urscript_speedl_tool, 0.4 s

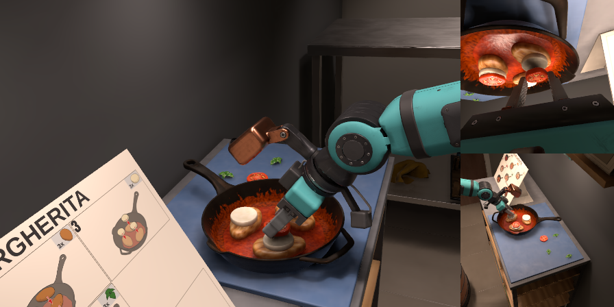R 43 437 616, -53 80 30, -50 0 -87, 40. Camera 518, -4 44 90, 100 8 0

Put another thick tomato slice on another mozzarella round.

speedl(in_tool([0.020, 0.000, 0.025, 0.00, 0.00, 0.00]), a=5)
rq_move(164)
